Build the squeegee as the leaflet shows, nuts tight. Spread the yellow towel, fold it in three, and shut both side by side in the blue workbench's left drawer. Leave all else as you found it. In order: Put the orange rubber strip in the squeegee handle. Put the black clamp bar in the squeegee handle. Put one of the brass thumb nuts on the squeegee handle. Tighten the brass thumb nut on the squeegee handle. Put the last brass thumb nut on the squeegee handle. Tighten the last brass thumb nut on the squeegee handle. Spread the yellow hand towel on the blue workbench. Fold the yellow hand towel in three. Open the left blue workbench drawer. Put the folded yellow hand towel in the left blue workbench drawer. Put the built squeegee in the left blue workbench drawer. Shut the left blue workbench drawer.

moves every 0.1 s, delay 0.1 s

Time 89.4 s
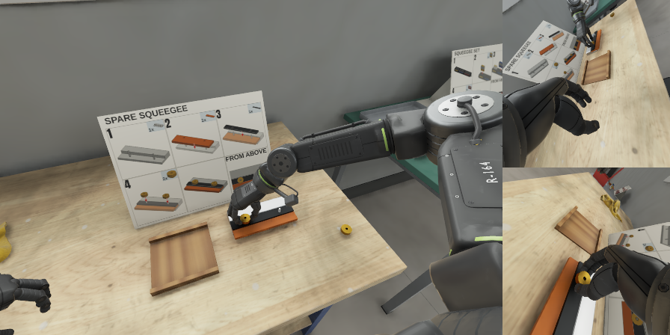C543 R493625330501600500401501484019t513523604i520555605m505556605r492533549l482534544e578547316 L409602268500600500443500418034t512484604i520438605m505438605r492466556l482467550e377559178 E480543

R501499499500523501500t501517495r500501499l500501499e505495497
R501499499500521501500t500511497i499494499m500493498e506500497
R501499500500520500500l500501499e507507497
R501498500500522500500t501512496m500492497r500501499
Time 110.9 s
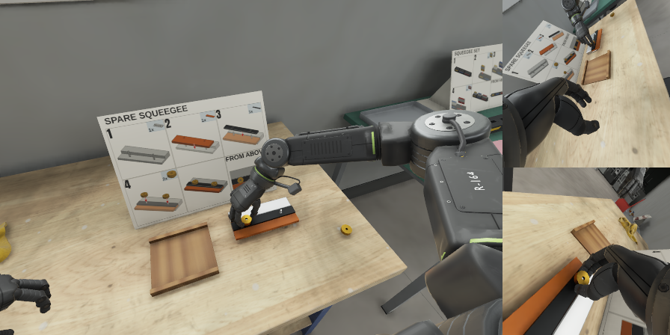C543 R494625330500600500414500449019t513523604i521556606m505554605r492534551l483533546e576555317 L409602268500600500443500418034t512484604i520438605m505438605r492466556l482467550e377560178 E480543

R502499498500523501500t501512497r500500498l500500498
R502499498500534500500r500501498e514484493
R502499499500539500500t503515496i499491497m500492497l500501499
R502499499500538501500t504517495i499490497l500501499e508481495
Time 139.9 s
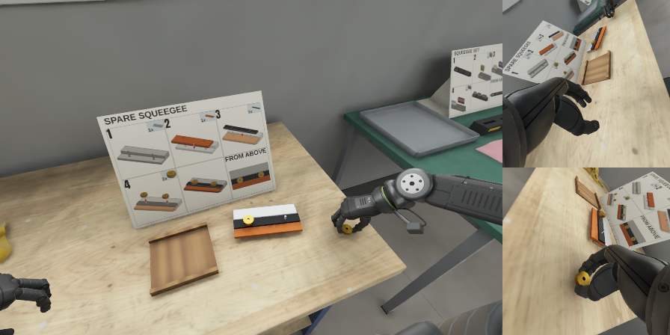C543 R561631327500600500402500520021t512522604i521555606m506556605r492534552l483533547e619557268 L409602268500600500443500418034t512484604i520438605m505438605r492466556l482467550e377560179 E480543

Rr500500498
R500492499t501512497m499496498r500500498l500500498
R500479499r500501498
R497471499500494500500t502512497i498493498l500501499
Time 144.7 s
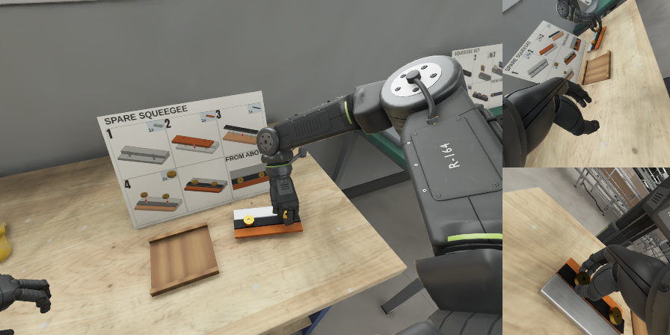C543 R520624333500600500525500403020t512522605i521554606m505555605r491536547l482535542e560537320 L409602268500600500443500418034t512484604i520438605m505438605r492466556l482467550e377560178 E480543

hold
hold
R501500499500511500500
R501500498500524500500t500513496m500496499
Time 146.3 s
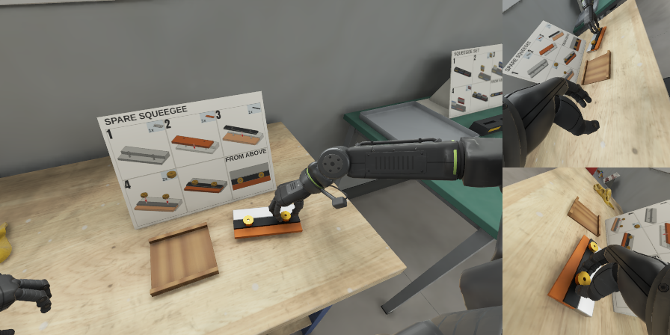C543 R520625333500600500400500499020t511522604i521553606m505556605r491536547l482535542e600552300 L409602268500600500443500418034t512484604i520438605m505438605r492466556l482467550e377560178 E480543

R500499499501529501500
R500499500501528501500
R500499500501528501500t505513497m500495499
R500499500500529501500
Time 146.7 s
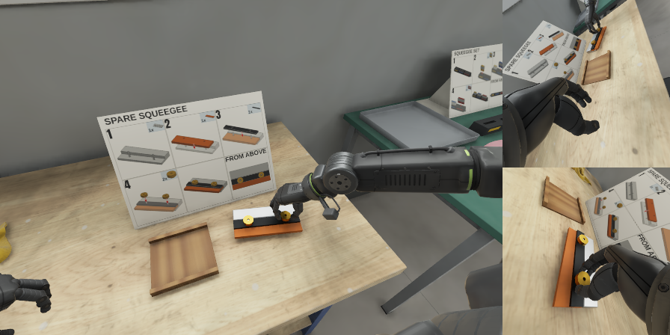C543 R520625333500600500405500532020t511522604i521554606m505556605r491536547l482535542e604552297 L409602268500600500443500418034t512484604i520438605m505438605r492466556l482467550e377560178 E480543

R500499500500533501500
R500499500500536501500
R500499500501542501500
R500499500501548501500
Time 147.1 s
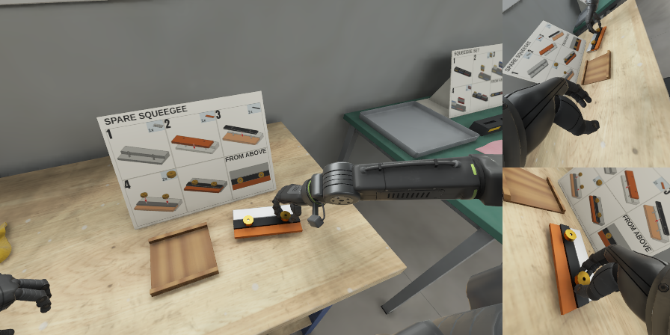C543 R520625333500600500424500564020t513522605i521554606m505556606r491536547l482535542e605554296 L409602268500600500443500418034t512484604i520438605m505438605r492466556l482467550e377560178 E480543

R500499500501555500500
R500499500501559500500e470507531
R501499500501555500500
R499500500501548500500e456484537 Le500500500
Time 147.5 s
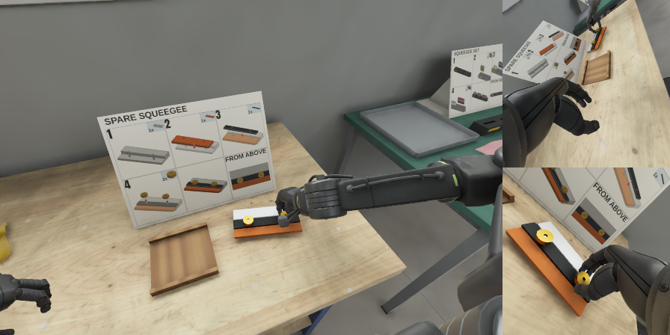C543 R520625333500600500474500596020t513522605i521554606m505555606r491536547l482535542e600557301 L409602268500600500443500418034t512484604i520438605m505438605r492466556l482467550e377560179 E480543

R499499500501542500500e444456540
R500500500500544499500e426434541
R503500501499551498500e414430534 Le499498501
R504499501499546498500e426446522
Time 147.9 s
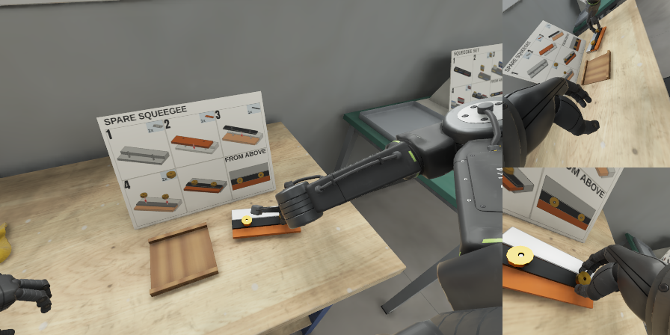C543 R519625333498600500523500597019t513522605i521553606m505556606r491536547l482535542e584548313 L409602268500600500443500418034t512484604i520438605m505438605r492466556l482467550e377561178 E480543

R504498501500531498500e452468511
R503499501t502513497m500495498
hold
hold
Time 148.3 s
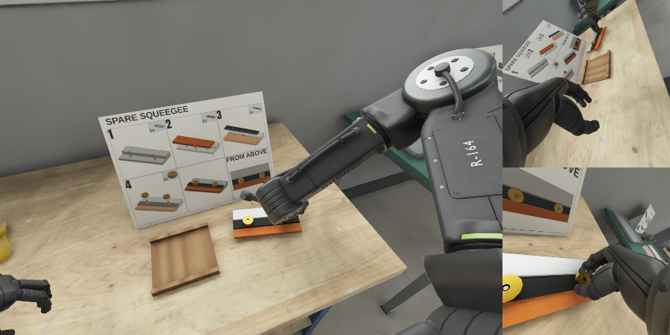C543 R520625333499600501554500584020t513522605i521553606m506555605r491536547l482535542e567535318 L410603268500600500443500418034t512484604i520438605m505438605r492466556l482467550e378560178 E480543

R502499500500501499500
hold
hold
R502500498500499500500t501510498i499495499m500497499
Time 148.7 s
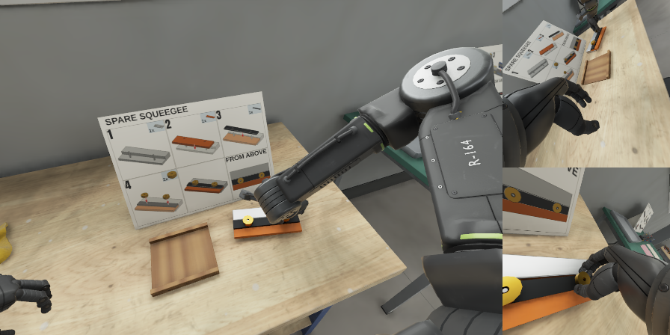C543 R520625333500600500555500584020t513522605i521553606m506555605r491536547l482535542e565534319 L409603268500600500443500418034t512484604i520438605m505438605r492466556l482467550e377560178 E480543

R502500497500497500500t500503500i500499500m500499500
R502498497500489500500t500499500i500501500m500501500
R502495498500479500500t500498500i500501500m500501500
R502492499500463500500t500498500i499501500m500502500
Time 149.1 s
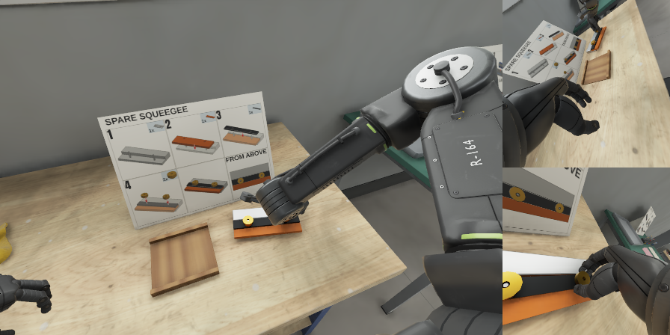C543 R520625333500600500549500587022t514521605i521555606m506557606r491536547l482535542e566534318 L409603268500600500443500418034t512484604i520438605m505438605r492466556l482467550e377560178 E480543

R502490498499449500500t500498500i500502500m500503500e555502477
R502491498500439500500t500494499i500508499m500506499r500500501l500500501e571514468
R502492499500435500500t499495500i499508499r500499504l500499504e577525460
R502495499501433501500t499498500m500503500r500499503l500499503e571529456
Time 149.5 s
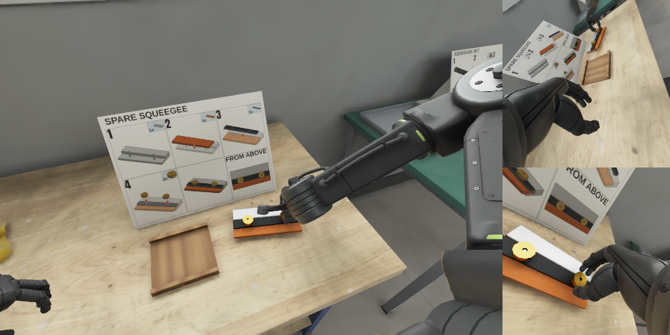C543 R520623333500600499505501600028t513518605i521558606m506560606r491536547l482535543e581534313 L409602268500600500443500418034t512484604i520438605m505438605r492466556l482467550e377560178 E480543

R502497500501433501500i499501500r500498505l500499505e556527459
R501498500501438502500r500500503
R500498501501443502500r500501503l501499503
R500497501501448502500r500500502l501499502
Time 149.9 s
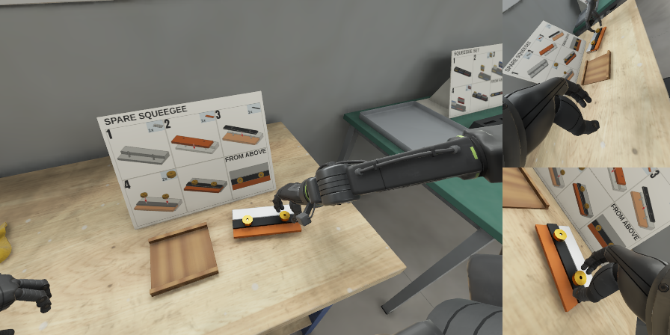C543 R520622332502600498436503577035t513516605i520563605m506563605r492534552l482534548e599541300 L409602268500600500443500418034t512484604i520438605m505438605r492466556l482467550e377560178 E480543

R500497502501451502500l500500501e504508497
R500497502501452503500l500500501e500515502
R499498502500449502500r500500501e497524507
R499498500500443502500r500500501
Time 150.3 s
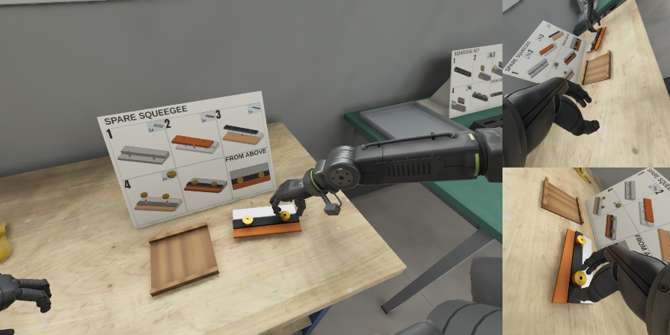C543 R521622333503600500403503523034t513516605i520563606m506563605r492534554l482533550e602544298 L409602268500600500443500418034t512484604i520438605m505438605r492466556l482467550e377560178 E480543

R499498499499437502500
R498497499499434503500
R498498499499432503500
R498498499499432502500e456502533
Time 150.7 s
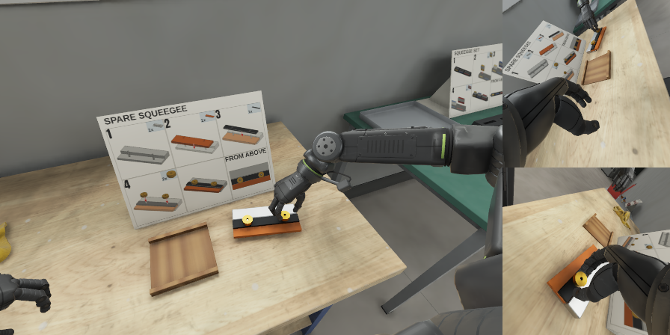C543 R521621333501600501410502455034t513516605i520563606m506563605r492534555l482533550e597550304 L409602268500600500443500418034t512484604i520438605m505438605r492466556l482467550e377560178 E480543

R499501499499432501500e450497533
R499504499500433500500e444490532
R499508498500433499500e435474529
R499509499501432499500e425461525
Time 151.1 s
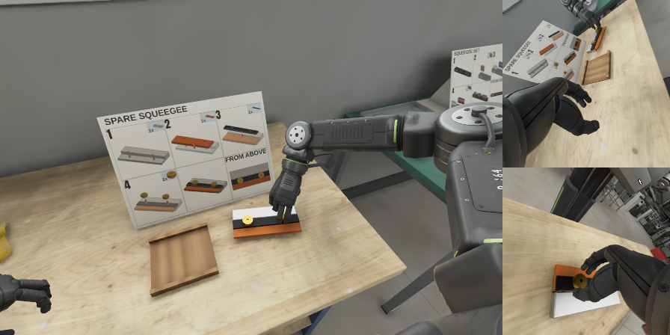C543 R520622333499600500466500406034t513516605i520563606m506563605r492534555l482533550e582550314 L409602268500600500443500418034t512484604i520438605m505438605r492466556l482467550e377560178 E480543

R501507501501444498500e433462517
R503503502501464498500e456474508
R504501501
hold
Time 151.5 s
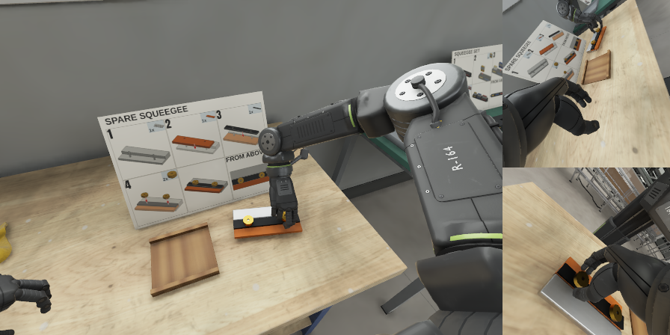C543 R520625333499600500522500403034t513516605i520563606m506563605r492534555l482533550e563539320 L410602268500600500443500418034t512484604i520438605m505438605r492466556l482467550e378560178 E480543

hold
hold
R500500500t500504500i500497500m500497500
R498499500t500507500i500494500m500494500
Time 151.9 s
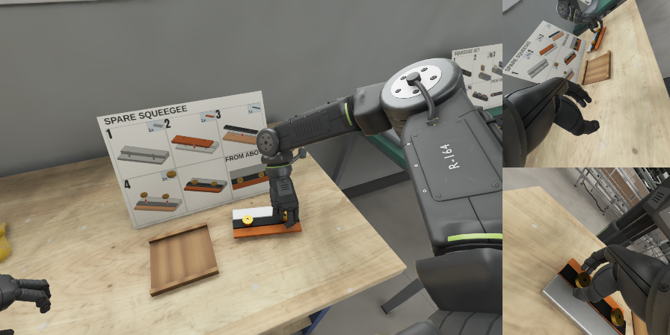C543 R520625333500600500525500403034t513516605i520563606m506563605r492534555l482533550e560538320 L409602268500600500443500418034t512484604i520438605m505438605r492466556l482467550e377560178 E480543

hold
Rt500506500i500494500m500494500
Rt500501500i500494500m500494500
R501500500500501500500t500504499i500498499m499498499
R501500500500506500500t501511497i499496499m499496498r500500499l500500499
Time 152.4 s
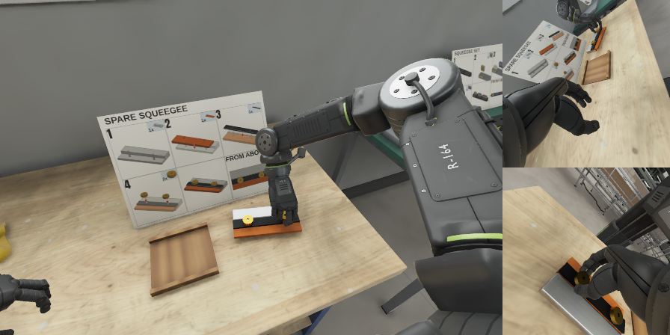C543 R520625333500600500525500403022t513521605i520556606m506557606r492534555l482533550e560538321 L409602268500600500443500418034t512484604i520438605m505438605r492466556l482467550e377560178 E480543

R501500500500515500500t501518494i499493497m499493496r500500498l501500498
R501500499500534500500t502519493i499491497m500491496e527509495
R501500498500551500500t501518494i499490497m500490496r500500498l501500498e548521489
R501499498499564501500r500500498l501500498e562528482
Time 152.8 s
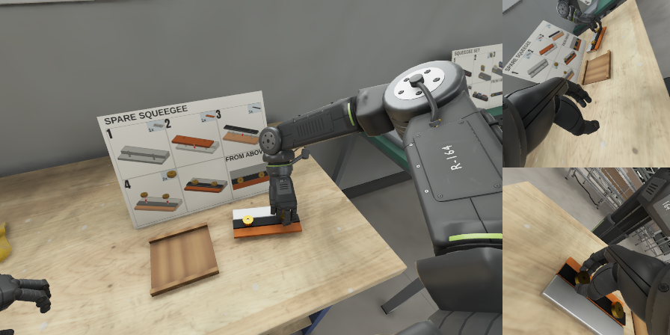C543 R520625333500600500516500401020t513524604i520556605m505557605r492534554l482533549e563539320 L409602268500600500443500418034t512484604i520438605m505438605r492466556l482467550e377560178 E480543

R502499498499569501500r500500498e568531474
R502499499499571501500r500500498l500500498e566528468
R501498499500571501500
R501498500500568502500t503518494i498492498r500500498l500500498
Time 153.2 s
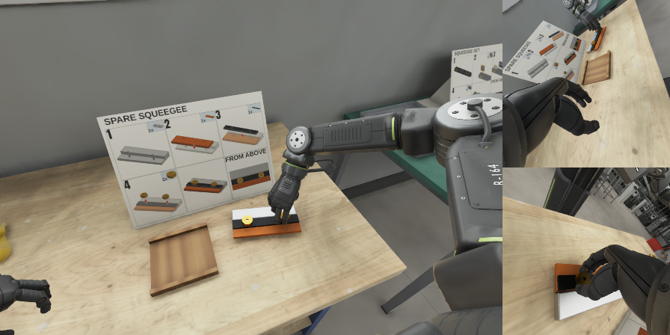C543 R520625333501600500440500420019t512523604i520555605m506556605r492534551l483533546e583548313 L409602268500600500443500418034t512484604i520438605m505438605r492466556l482467550e377560178 E480543

R501498500500562502500e543506466
R501498499500554502500
R500498499500546501500r500501498l500501499e525505477
R500499499500538501500
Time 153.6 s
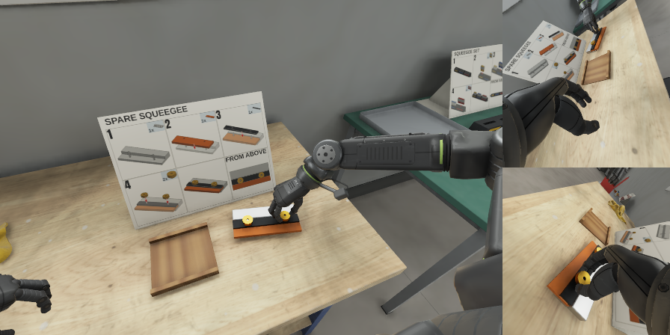C543 R520625333500600500402500479019t512524604i520556605m506556605r492534550l482533545e598551303 L409602268500600500443500418034t512484604i520438605m505438605r492466556l482467550e377560178 E480543

R500499499501533501500e514506486
R500499499501530501500
R501499499501529501500r499501499l500501499
R501499500500529500500
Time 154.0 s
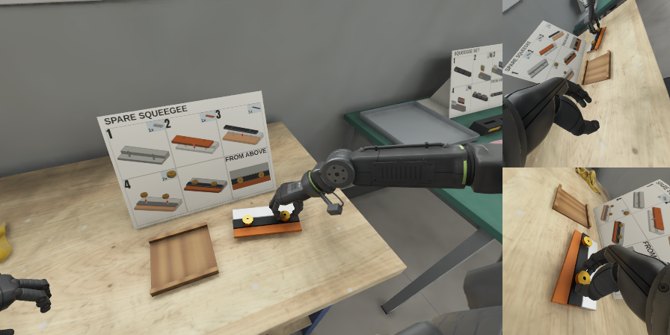C543 R520625333500600500402500520019t512524604i520556605m506556605r492535548l482534544e603552298 L409602268500600500443500418034t512484604i520438605m505438605r492466556l482467550e377560178 E480543

R501499500500529500500
R501499500500532501500
R501499499501536501500
R500498499501542501500
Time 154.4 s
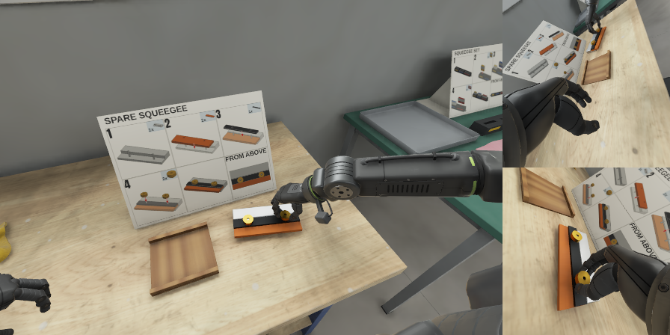C543 R520625333500600500414500551019t513524604i520556605m506556605r491536547l482535543e605553296 L409602268500600500443500418034t512484604i520438605m505438605r492466556l482467550e377560178 E480543

R500498499501548501500
R500498499501555501500
R500498500501559501500e469504531
R501498500501554500500
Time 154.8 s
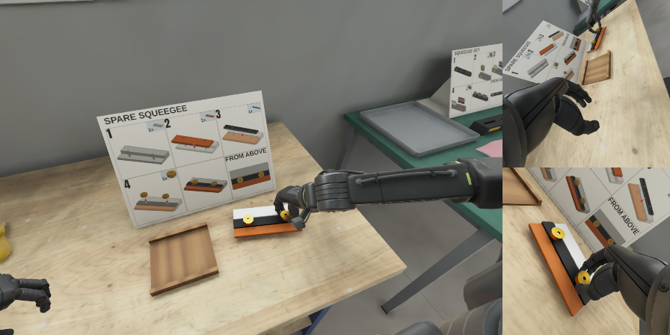C543 R520625333500600500443500582019t513524604i520556605m506556605r491536547l482535543e603556298 L409602268500600500443500418034t512484604i520438605m505438605r492466556l482467550e377560178 E480543

R500499499501545500500e461490534
R499499498501538499500e452465537 Le500501501
R500499498500538499500e437443538
R501499500499546499500e419431536
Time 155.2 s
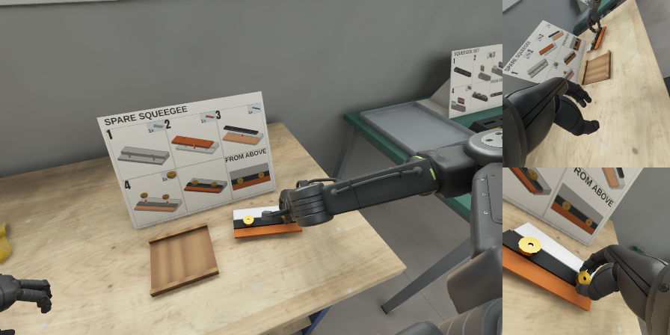C543 R519625333499600501502499600019t512524604i520555605m505557605r491536547l482535543e591554308 L409602268500600500443500418034t512484604i520438605m505438605r492466556l482467550e377560178 E480543

R502499501499550498500e419439527
R503498501500538498500t504517495i499490497
Re467480506
hold
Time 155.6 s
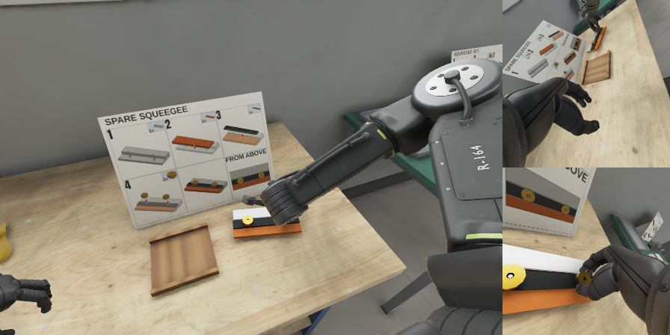C543 R520625333499600500549500587019t512524604i520555605m505556605r491536547l482535543e569536318 L409603268500600500443500418034t512484604i520438605m505438605r492466556l482467550e377560178 E480543

hold
hold
R501499499
Rt502517496i498493498m500493498
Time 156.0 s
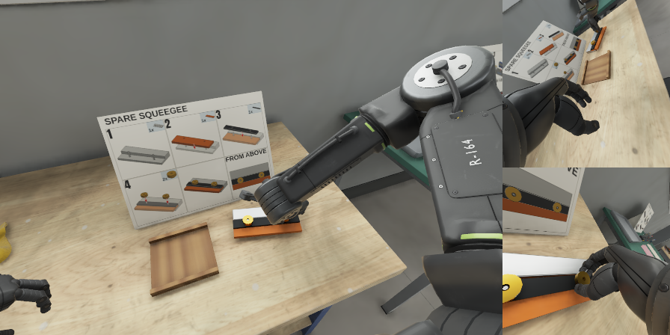C543 R520625333500600501555500584019t513523604i520554605m505555605r491536547l482535543e565534318 L409602268500600500443500418034t512484604i520438605m505438605r492466556l482467550e377560178 E480543

Rt501507498i499497499m500497499
R501499499500498500500t500499500i500501500m500500499
R501498499500491500500t500499500m500501500
R501496499500482500500t500498500i500501500m500502500
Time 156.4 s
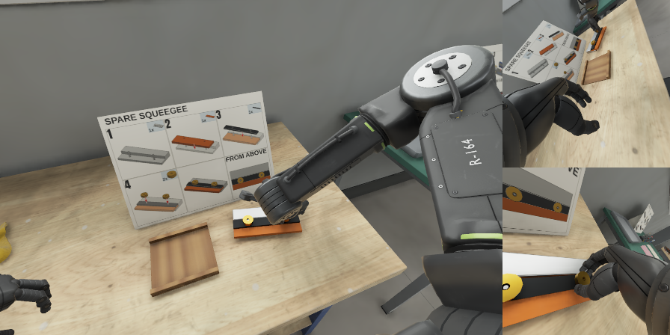C543 R520625333500600500553500584022t513521605i520556605m506557605r491536547l482535543e565534318 L409602268500600500443500418034t512484604i520438605m505438605r492466556l482467550e377560178 E480543

R501493499500467500500t500498500i500502500m500502500
R502491499499452500500t500496500i500505500m500504500e549500480
R502490499500441500500t500495500i500506500m500504500r500499504l501498502e569513470
R502492499500435500500t500497500m500504500r500499503l500498505e577523462
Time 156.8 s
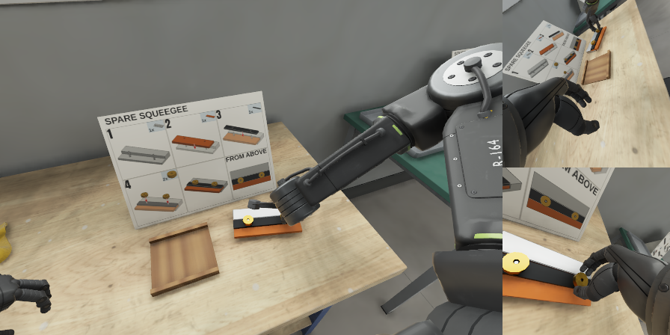C543 R520623333500600499518501598028t513518605i520559605m506560605r491536547l482535543e573532315 L409602268500600500443500418034t512484604i520438605m505438605r492466556l482467550e378560178 E480543

R502495499501433501500r500499506l500500504e574527457
R502497499501433501500l500500502e561527458
R501498499501437501500r500499504l500500501
R501498500501442502500l500500501
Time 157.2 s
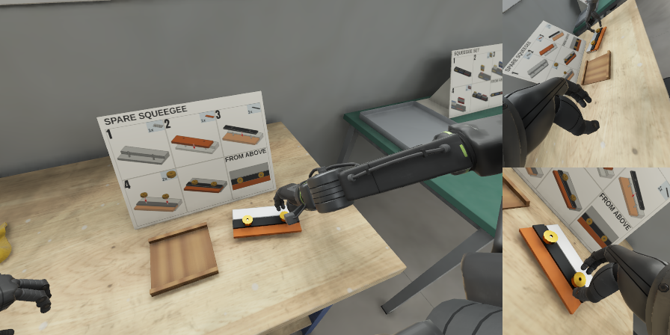C543 R520622332502600498446502584034t513516605i520563605m506563605r491534553l482534547e595539304 L409602268500600500443500418034t512484604i520438605m505438605r492466556l482467550e377560178 E480543

R500498501501447502500
R500498502501451503500l501500501e506507495
R500498503501453502500l501500501e501513501
R499498502500452502500e499521505
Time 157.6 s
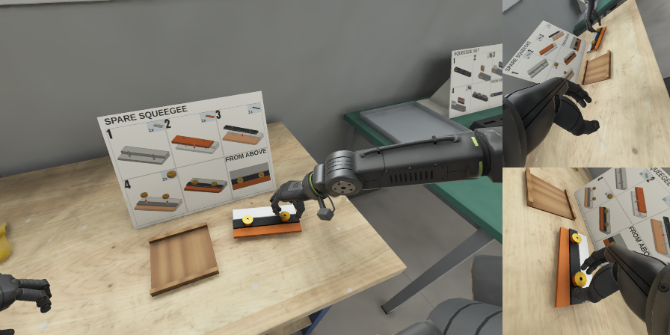C543 R521622332502600500408502538034t513516605i520563605m506563605r491534555l482533548e602542298 L409602268500600500443500418034t512484604i520438605m505438605r492466556l482467550e377560178 E480543

R499498501500446502500l500500501e492526512
R499498499499439502500
R499498499499435503500
R498498499499433502500
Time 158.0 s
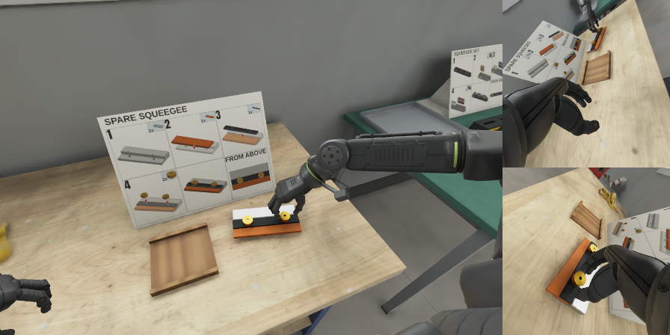C543 R520622333502600500402502478034t513516605i520563605m506563605r491534555l482533549e600550301 L409602268500600500443500418034t512484604i520438605m505438605r492466556l482467550e377560178 E480543

R498498499499432502500e457501533
R499499499499432501500
R499503499500432500500e445490532
R499508498500433500500e436478531
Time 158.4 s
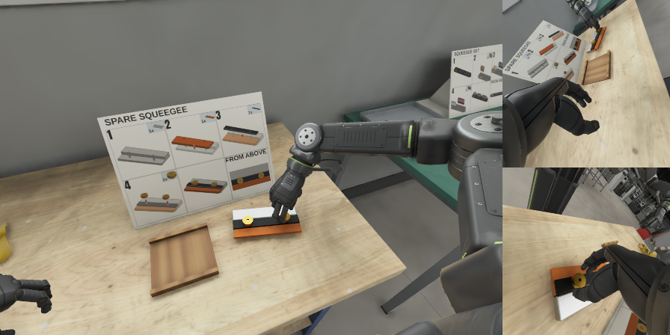C543 R520622333500600500437500423034t513516605i520563605m506563605r491534555l482533549e588552311 L409603268500600500443500418034t512484604i520438605m505438605r492466556l482467550e377560178 E480543

R500509499500433499500e427464527
R501508500501439498500e429459519
R502504501501458498500e448471511
R503501501e471483504
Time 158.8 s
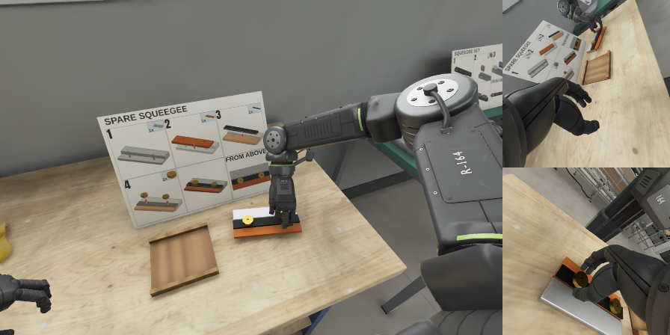C543 R519625332499600499513500401034t513516605i520563605m506563605r491534555l482533549e567543320 L409602268500600500443500418034t512484604i520438605m505438605r492466556l482467550e377560178 E480543

hold
hold
hold
Rt500502500i500499500m500499500
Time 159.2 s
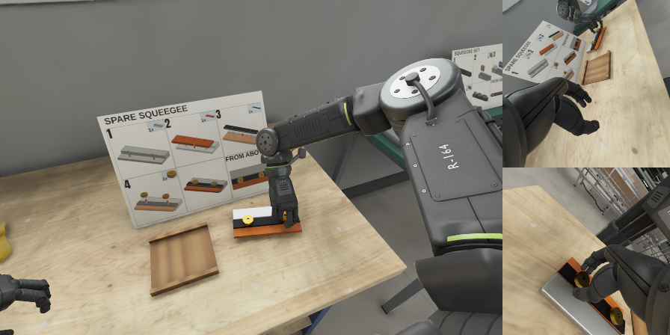C543 R520625333500600500525500403034t513516605i520563605m506563605r491534555l482533549e560538321 L409602268500600500443500418034t512484604i520438605m505438605r492466556l482467550e377560178 E480543

Rt500506500i500495500m500495500
R501500500
R501500500t500505500i500495500m500495500
Rt500505500i500495500m500495500
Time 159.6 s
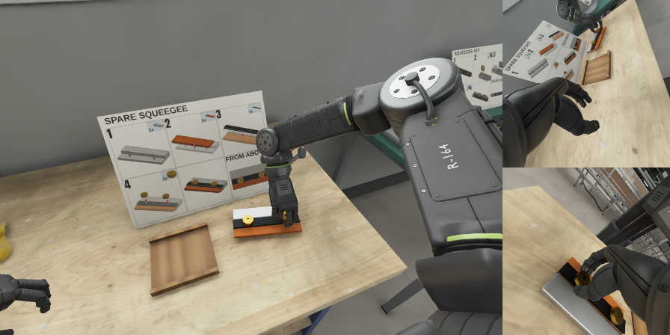C543 R520625333500600500525500403026t513520605i520559605m506559605r491534555l482533549e560538321 L409602268500600500443500418034t512484604i520438605m505438605r492466556l482467550e377560178 E480543

Rt500505500i500495500m500495500
Rt500501500i500499500m500499500
Rt500508498i499497499m499496499
Rt501515495i498494498m499493497r500500498l501500498
Rt501518494i498491497m499491496
Rr500500497
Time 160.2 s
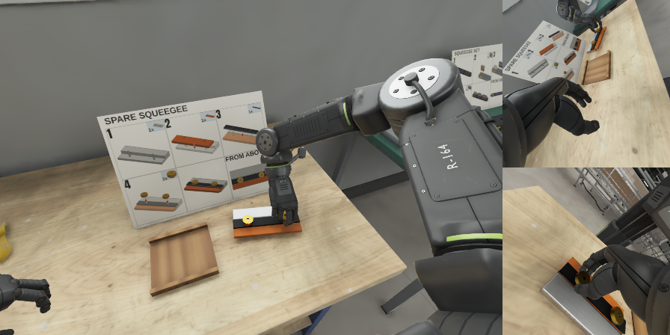C543 R520625333500600500525500403021t513523605i520556606m505557606r491534555l482533549e560538321 L409602268500600500443500418034t512484604i520438605m505438605r492466556l482467550e377560178 E480543

Rt501518494i499490497m500490496l500500498
Rr500500498
Rr500500498l500500498
hold
R500499499500504500500r500500498l501501498
R501499498500511500500
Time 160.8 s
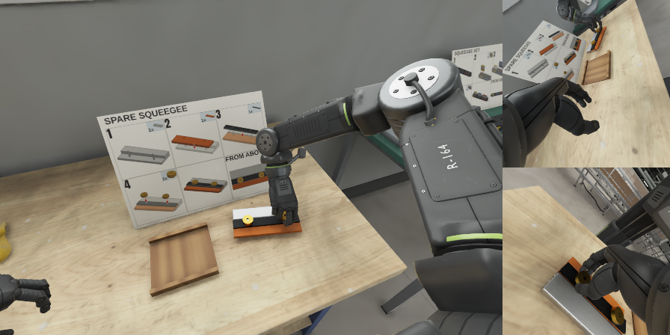C543 R520625333500600500525500403019t513524604i520555605m505557605r491533551l482533545e560538321 L409602268500600500443500418034t512484604i520438605m505438605r492466556l482467550e377560178 E480543

R501499498500528500500r500501498l500501498e523508496
R501499498500547500500e543518491
R501499499500562501500e560529484
R501499499499569501500e567531476
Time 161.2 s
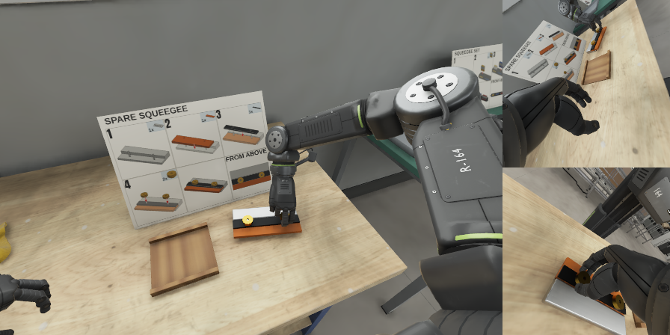C543 R520625333501600500490500400019t513524604i520555605m505557605r492534549l482535543e566540319 L409602268500600500443500418034t512484604i520438605m505438605r492466556l482467550e377560178 E480543

R501499499499572501500r500501499e569532468
R501498500499572501500
R501498500500569501500
R501498500500564502500
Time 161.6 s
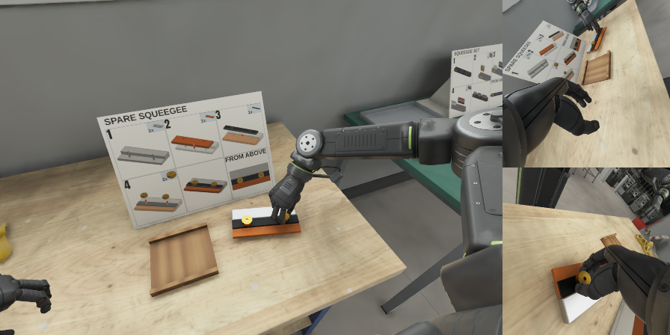C543 R520625332501600500429500430019t512524604i520555605m505557605r492535548l482535543e587550311 L409602268500600500443500418034t512484604i520438605m505438605r492466556l482467550e377560178 E480543

R500498499501556502500e535505470
R500498499501548502500
R500499499500540501500
R500499499500534501500e514505485 Le500501501
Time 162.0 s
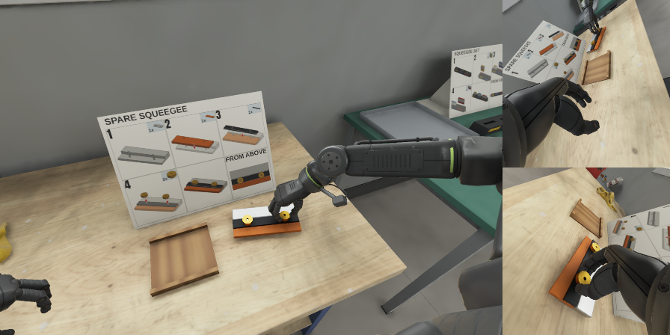C543 R520625333500600500400500496019t512524604i520555605m505557605r492535548l482535543e600552301 L409602268500600500443500418034t512484604i520438605m505438605r492466556l482467550e377560178 E480543

R501498499500531501500
R501499499501529501500
R501499499501529501500
R501499499500530500500
